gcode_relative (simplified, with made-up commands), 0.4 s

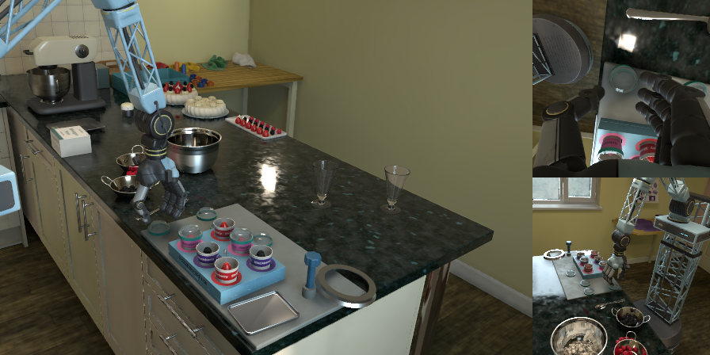R 625 21 76, -1 -1 -100, 100 -9 -1, 57, tips 0 -41 176, 30 39 178, 0 39 178, -30 39 178. Camera -228 -998 782, 73 55 -41, 62 -79 5

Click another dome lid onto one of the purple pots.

G91 G1 X0.1 Y1.9 Z-1.4 A0.0 B0.0 C0.0 S57.3
